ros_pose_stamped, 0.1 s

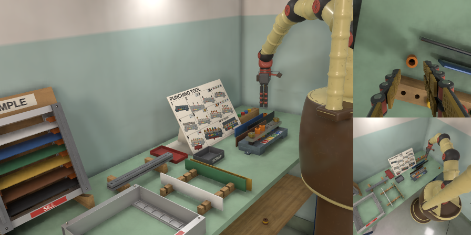R 764 -234 914, -1 1 -100, -65 76 1, 40. Base. Camera -640 997 1483, 86 -40 -33, -44 -89 -7
pose: {position: {x: 0.7644, y: -0.2336, z: 0.9137}, orientation: {x: 0.347, y: -0.938, z: -0.006, w: 0.001}}
gripper: {position: 0.0402}
base: {forward: 0.0000, left: 0.0000, turn_left: 0.000}

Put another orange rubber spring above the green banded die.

pose: {position: {x: 0.7638, y: -0.2343, z: 0.9094}, orientation: {x: 0.347, y: -0.938, z: -0.006, w: 0.001}}
base: {forward: 0.0002, left: -0.0001, turn_left: 0.000}
